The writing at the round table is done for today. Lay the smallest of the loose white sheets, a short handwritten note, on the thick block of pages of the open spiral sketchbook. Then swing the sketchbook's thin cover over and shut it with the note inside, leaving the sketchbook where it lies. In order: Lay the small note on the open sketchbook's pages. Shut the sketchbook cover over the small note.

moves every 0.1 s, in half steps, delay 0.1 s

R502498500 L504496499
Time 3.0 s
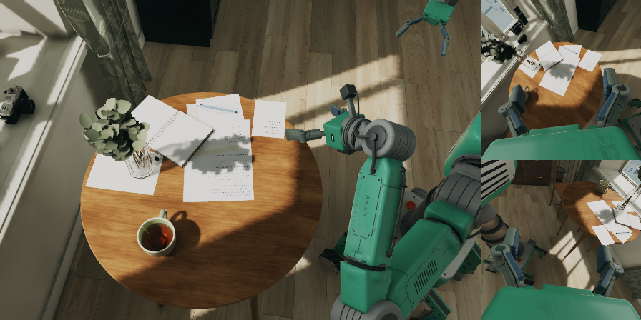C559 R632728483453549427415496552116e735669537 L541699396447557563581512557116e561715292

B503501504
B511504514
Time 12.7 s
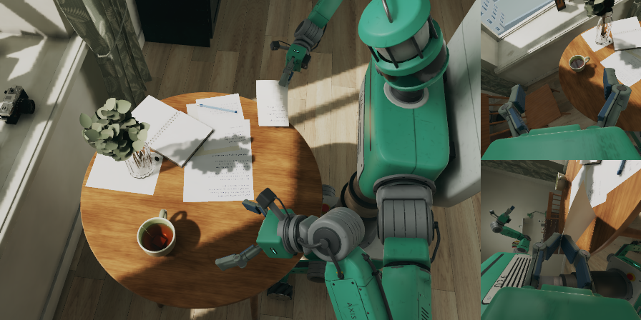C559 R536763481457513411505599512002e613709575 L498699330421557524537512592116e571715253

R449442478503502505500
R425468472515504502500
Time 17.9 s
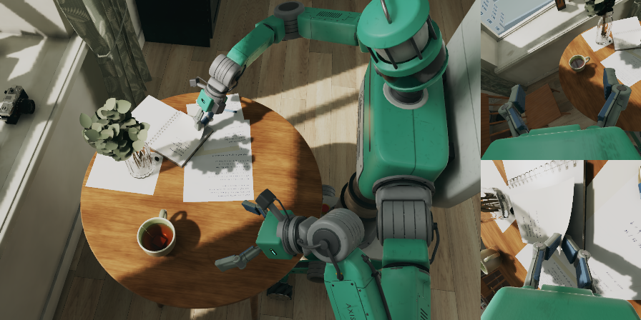C559 R471786455459587471571550551002e546750536 L498699329421557524537512592116e571715254

hold
hold
R503498503
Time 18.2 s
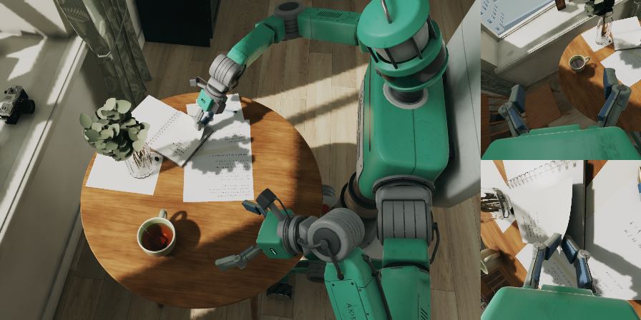C559 R471786455459587471570550550002e546751536 L498699329421557524537512592116e571715254

hold
hold
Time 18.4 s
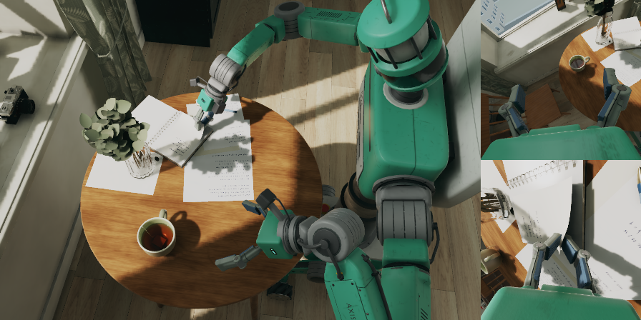C559 R471786455459587471570550550002e546751537 L498699330421557524537512592116e571715254

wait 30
R502496501500500500529
hold
hold
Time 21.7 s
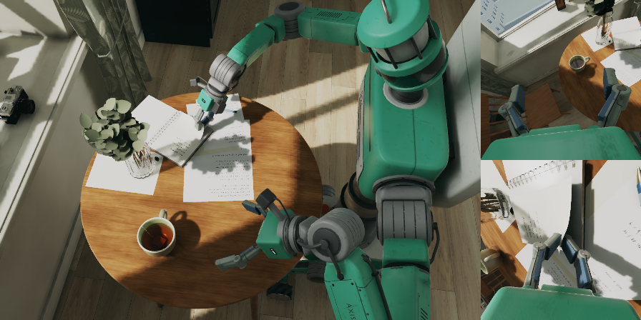C559 R471786455459587471570550551002e546751537 L498699329421557524537512592116e571715254

hold
hold
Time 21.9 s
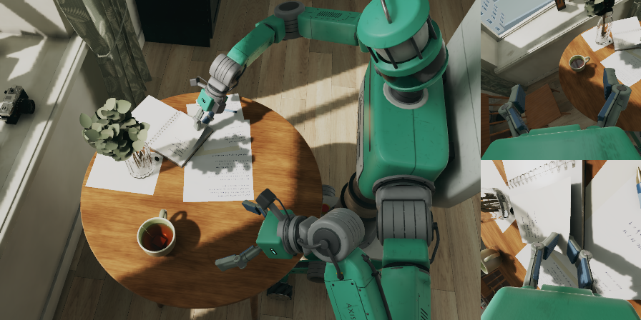C559 R471786455459587471571550550031e546751537 L498699329421557524537512592116e571715254

hold
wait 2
R515498509
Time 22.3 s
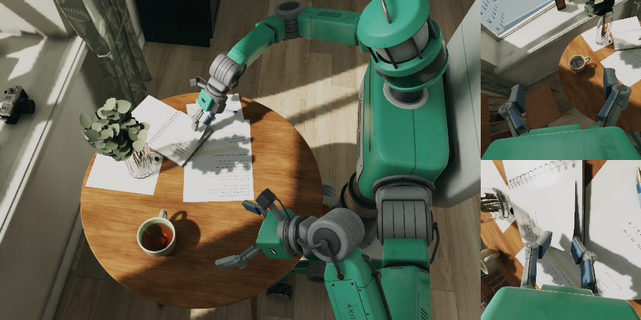C559 R471786455459587471571550550032e546751537 L498699329421557524537512592116e571715254

R528498520e519510518
R537494532498500500500
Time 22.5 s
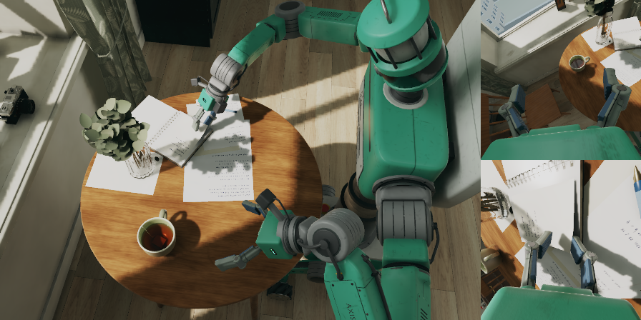C559 R473786457459587471571550551032e548751539 L498699329421557524537512592116e571715254

R535488541497498505500
R506486550495494512500
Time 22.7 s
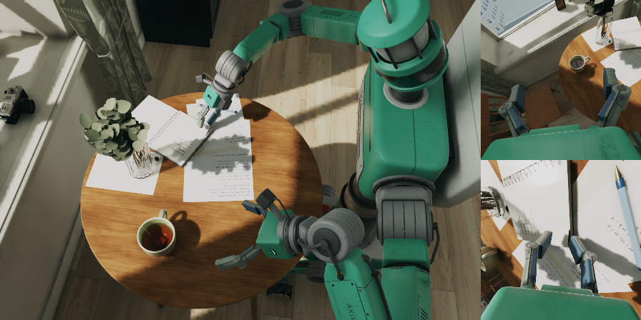C559 R477785462458585470569552551032e552751543 L498699330421557524537512592116e571715254

R472490559491490521500
R441492567488488528500
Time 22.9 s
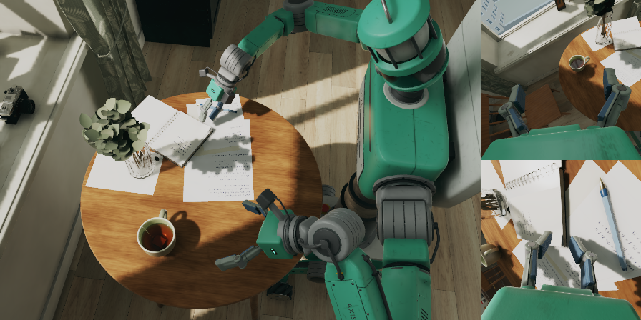C559 R474784466454582466564557551032e556751547 L498699329421557524537512592116e571715254

R429494571486486533500
R423492571486486533500e530512519
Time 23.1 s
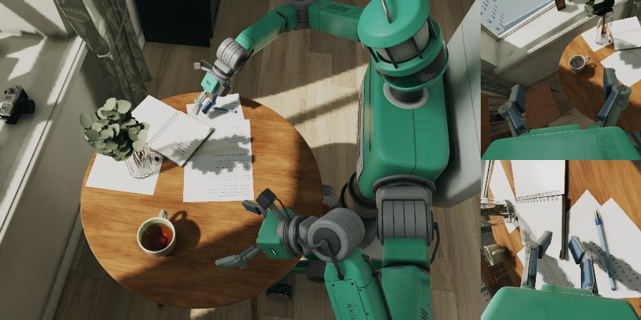C559 R467784473447575460555566551032e560752550 L498699330421557524537512592116e571715254

R423492571484484535500e521516509
R423492569484484535500e513518501
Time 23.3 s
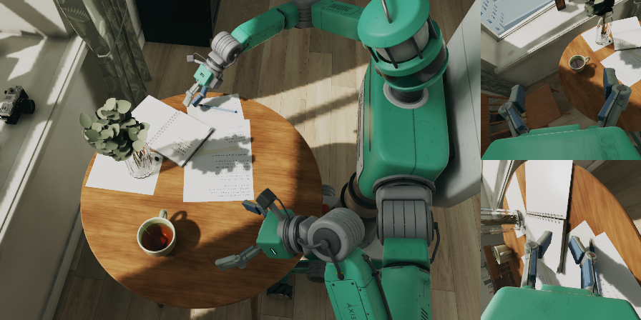C559 R459783480442567453544574550032e562753552 L498699330421557524537512592116e571715253

R423492571486486534500e504522493
R425496564487488532500e492530477
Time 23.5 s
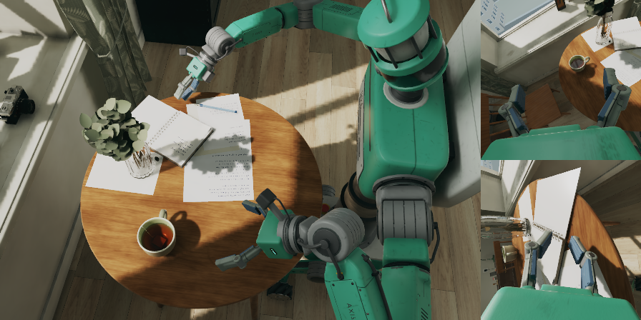C559 R451783487437557447533581549032e563755551 L498699330421557524537512592116e571715253

R430506557487488530500
R435520545488490526500
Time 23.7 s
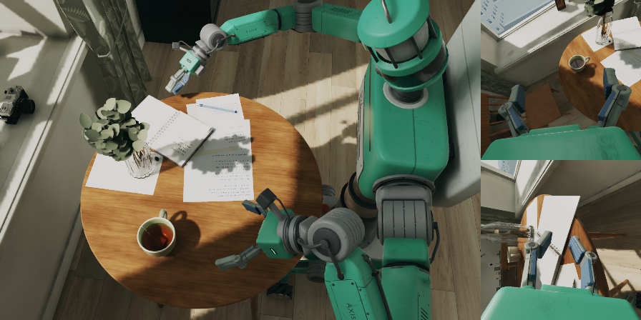C559 R443783493434548442522586546032e561758548 L498699330421557524537512592116e571715253

R443534535491492521500e464532447
R446544524492494518500e457518443
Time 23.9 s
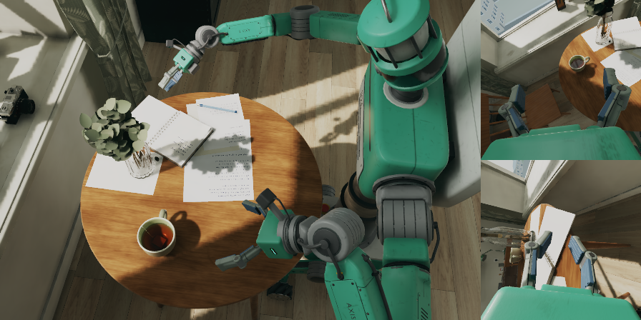C559 R437787497433541438514589544032e558762543 L498699330421557524537512592116e571715253

R451546519494494516500e453510438
R471530509e466506455
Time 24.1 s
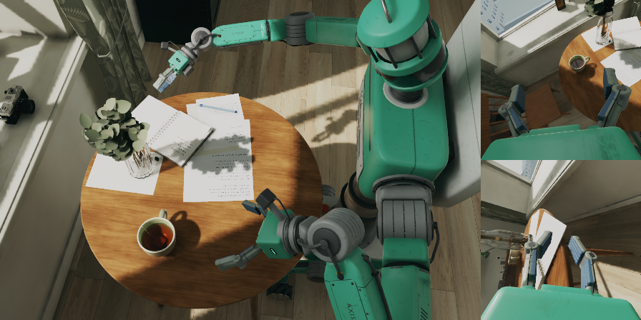C559 R432792500432536435508590542032e553763537 L498699330421557524537512592116e571715253

R490510502499500504500e485502481
hold
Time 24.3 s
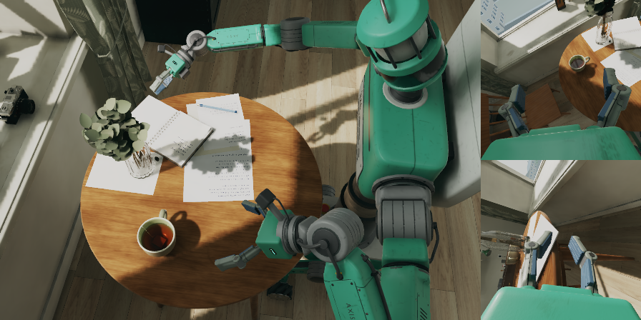C559 R430794500432534435506591541032e552763535 L497699329421557524537512592116e571715253

hold
hold
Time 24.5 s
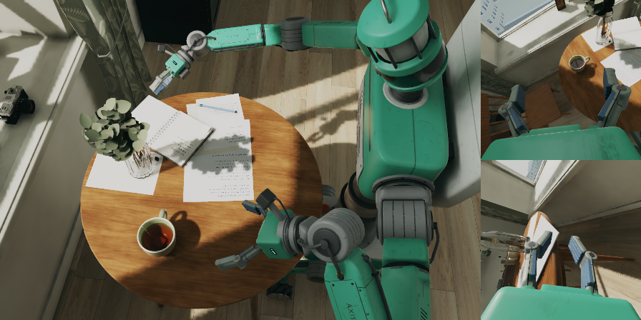C559 R430794500432534435506591541032e552763535 L498699329421557524537512592116e571715253

hold
R491496482
R478496462500500500492
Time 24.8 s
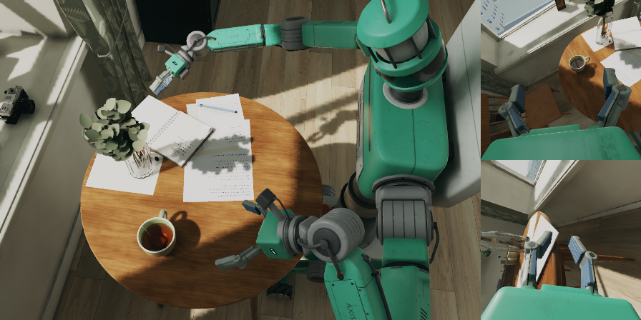C559 R430794500432534435506591542032e551763534 L498699330421557524537512592116e571715253

R474496453503498503500
R480496462508496508500
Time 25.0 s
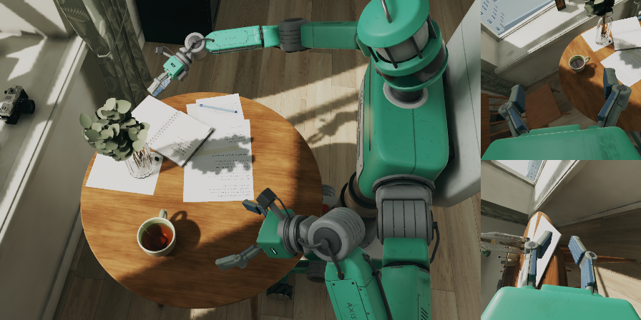C559 R427794495432534435506591542032e548763530 L498699330421557524537512592116e571715253

R491484480518492516500
R498472492524488523500
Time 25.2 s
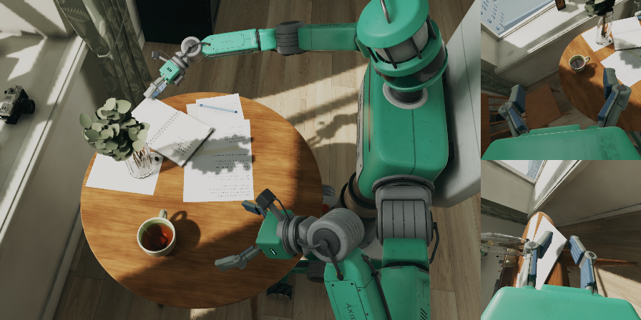C559 R425793491432534435500588547024e546762528 L498699329421557524537512592116e571715253

R504464501529486524500
R508464500529484524500
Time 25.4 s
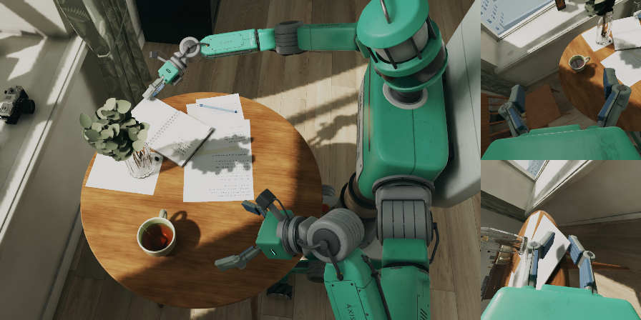C559 R425791491432535435492584553024e546761530 L498699329421557524537512592116e571715253

R510458498529484526500
R513458495527482526500
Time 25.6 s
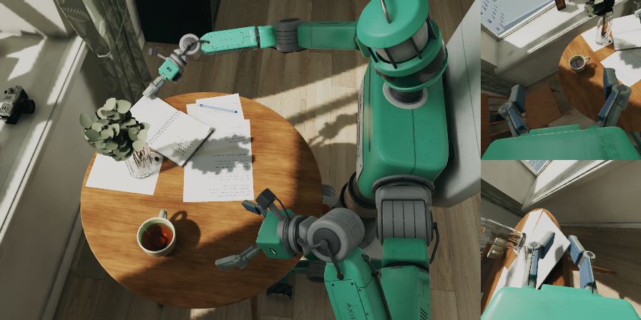C559 R425787491433536435482577561024e547760532 L498699330421557524537512592116e571715254

R516456492527480524500
R518458489527480524500
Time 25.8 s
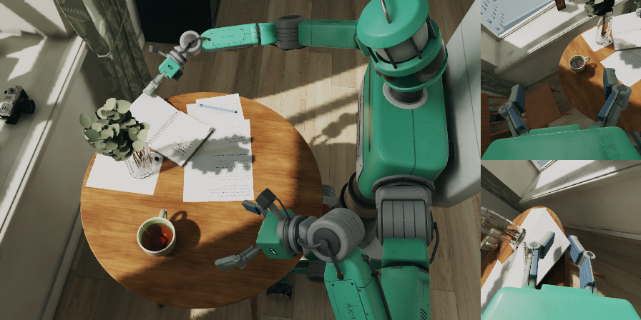C559 R427783490433536435471568567024e548758534 L498699330421557524537512592116e571715254

R522456488527480524500
R525456485525480525500
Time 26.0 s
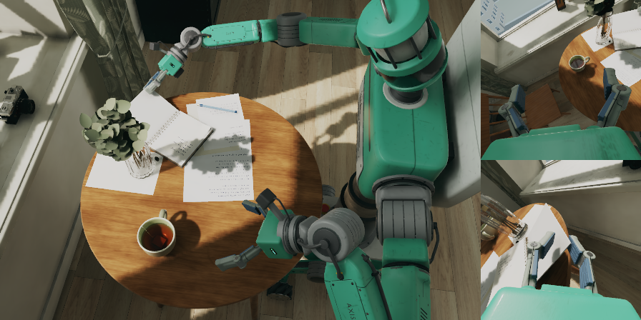C559 R428779489435537434461559571024e549757536 L498699330421557524537512592116e571715254

R529454482525480525500
R532456480525480525500
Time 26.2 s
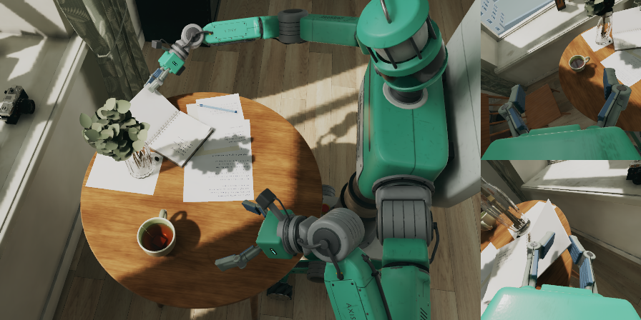C559 R431775487436537433451548573024e550756538 L498699330421557524537512592116e571715253

R536458479525480527500
R539462476525478527500
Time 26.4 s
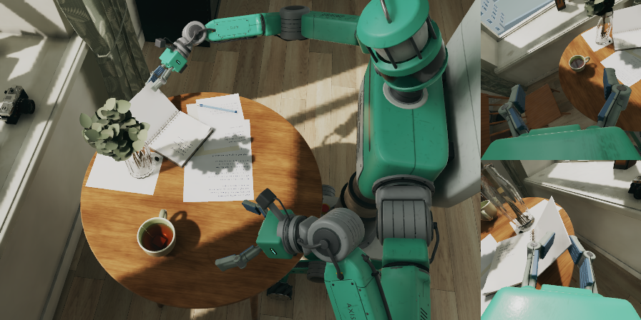C559 R434770485438538432442537573024e551754541 L498699330421557524537512592116e571715253

R541464475525478525500
R545468472523478525500
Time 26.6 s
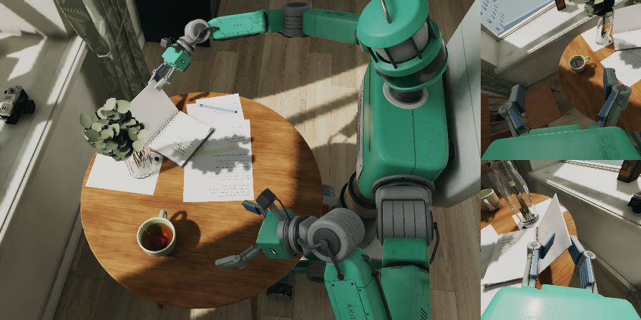C559 R439766481440539430432521570024e553753543 L498699330421557524537512592116e571715253

R546474470523478525500
R549480467523478525500
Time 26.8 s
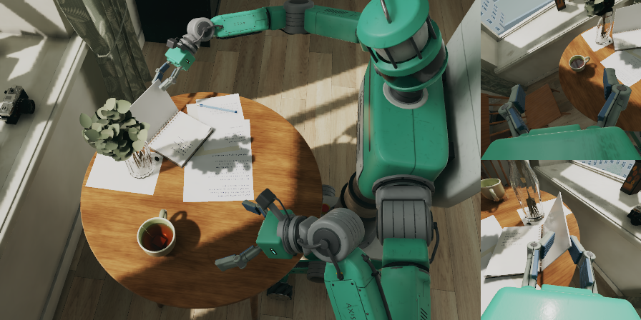C559 R442764479441539429427512567024e555753546 L498699329421557524537512592116e571715253

R550484469523478527500
R552492468523478527500
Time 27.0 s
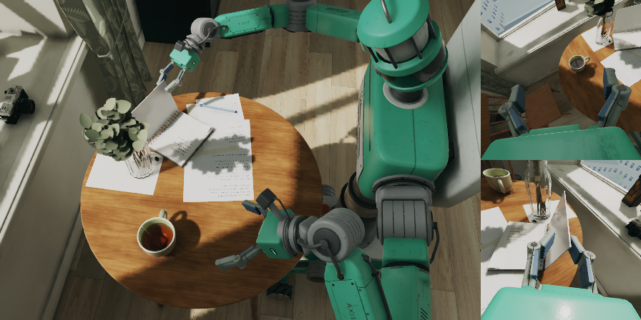C559 R447762476443540428422499562024e557752548 L498699330421557524537512592116e571715253

R552498468521478528500
R551504466521478526500
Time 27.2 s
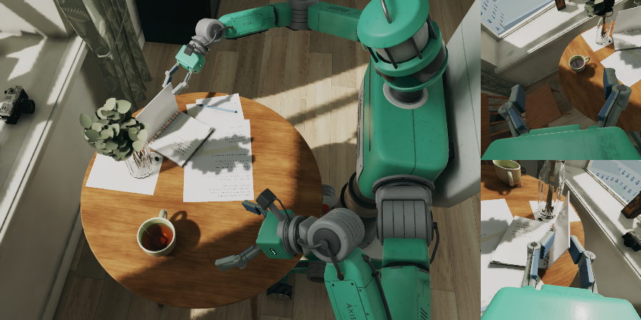C559 R452762472444540428418486556024e559752549 L498699330421557524537512592116e571715253

R550510469521478526500e513516503
R548514469521476528500
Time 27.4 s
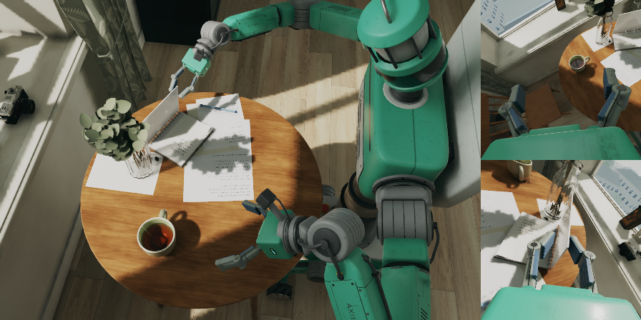C559 R458763468446541426416471546024e560753550 L498699329421557524537512592116e571715253

R545520472521478528500
R541524475522480530500
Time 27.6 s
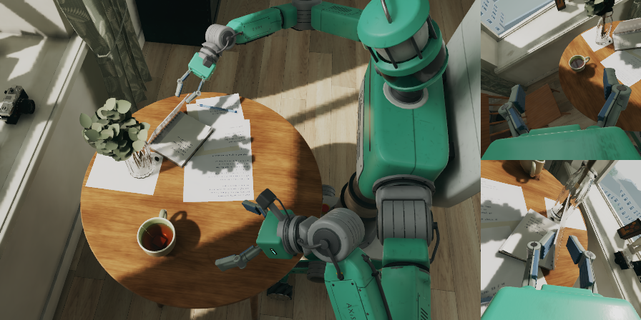C559 R462765466448541425416463538024e562755551 L498699329421557524537512592116e571715253

R537528476524482529500
R536530479524482529500
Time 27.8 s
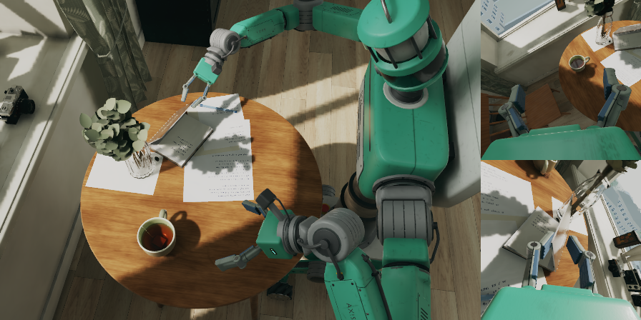C559 R466768463448542425418451529024e564756551 L498699329421557524537512592116e571715253

R531530482522480530500
R527532485522480530500
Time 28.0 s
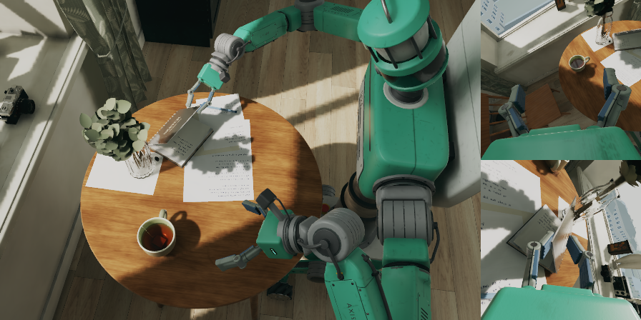C559 R470772460449543426423438517024e565757552 L498699329421557524537512592116e571715253

R525532485522482530500
R522530488522482530500
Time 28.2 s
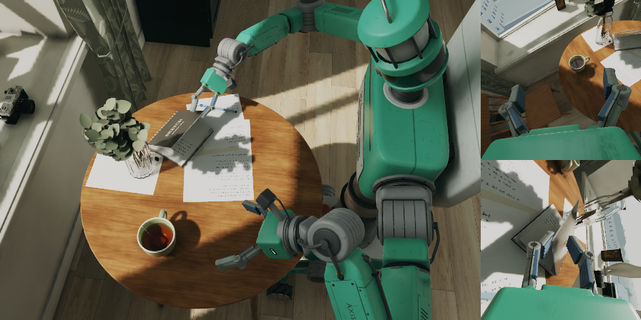C559 R472775459449544426428431509024e566758552 L498699330421557524537512592116e571715253

R518528491522482530500
R515526492522482530500e503512495
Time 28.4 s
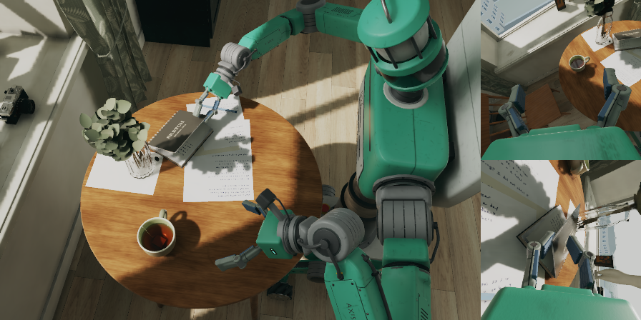C559 R473778458449544426435424499024e567759552 L498699329421557524537512592116e571715253

R513524493522482530500e503512495
R509520496521482526500e501508496
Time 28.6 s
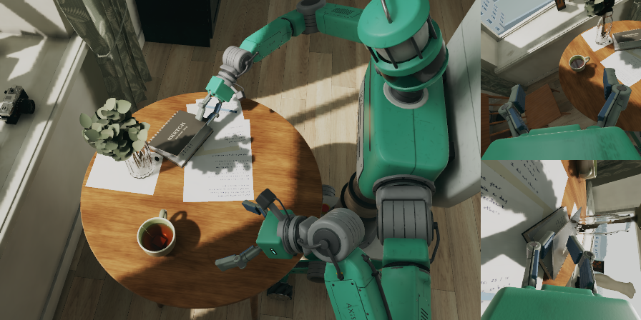C559 R475781457449545426444418489024e567760552 L498699330421557524537512592116e571715253

R506510499515488517500
hold
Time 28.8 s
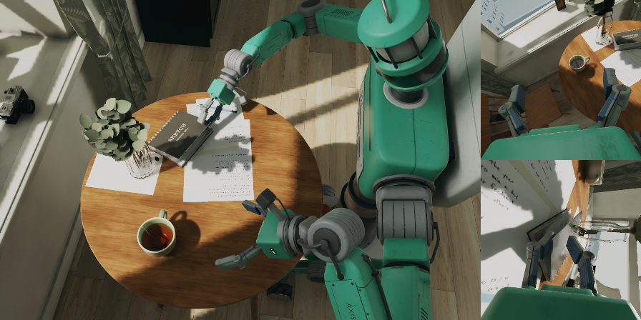C559 R475783456450545426453414479024e567760552 L498699329421557524537512592116e571715253

R502498501
hold
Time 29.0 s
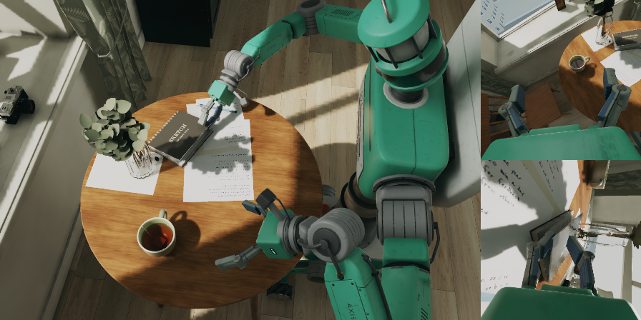C559 R475784456450546426454414478024e567760552 L498699330421557524537512592116e571715253

R503496505
R510496514
